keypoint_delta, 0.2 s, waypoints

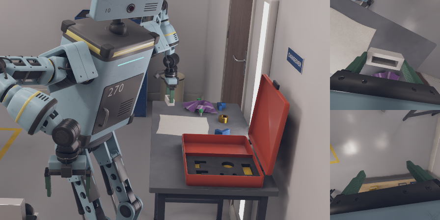R -276 770 1224, -1 100 0, 100 1 10, 110. L 59 808 2261, 0 100 0, -19 0 98, 88. Base. Camera 887, 1 36 93, 100 -4 0

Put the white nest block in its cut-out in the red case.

R500500500 L531472463501500490496500509 B500500500
